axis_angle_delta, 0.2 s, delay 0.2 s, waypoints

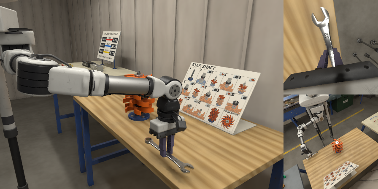R 721 -322 55, 0 1 -100, -95 -30 0, 19. Base. Camera 467 -912 446, 26 92 -29, 96 -28 0

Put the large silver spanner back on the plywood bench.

position: 0.3 -0.9 -3.9; rotation: -0.08 -0.55 -0.83 0.5; gripper: 0.0
base: 0.0 -0.1 0.0
